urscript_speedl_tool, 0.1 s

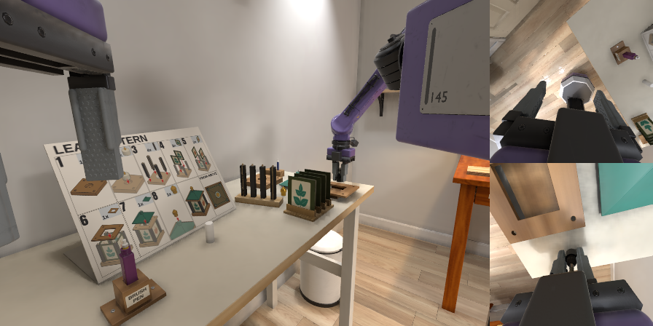R 369 292 949, 0 100 1, -70 -1 72, 22. L -121 42 150, 0 100 0, -2 0 100, 94. Base. Camera 319, -1 22 98, 100 5 0

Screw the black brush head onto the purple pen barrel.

speedl(in_tool([0.096, 0.170, -0.186, -0.08, -0.13, -0.70]), a=5) # right
rq_move(255) # right
speedl(in_tool([0.000, 0.000, 0.000, 0.00, 0.00, 0.00]), a=5) # left
rq_move(0) # left
set_base([0.000, 0.000, 0.00])
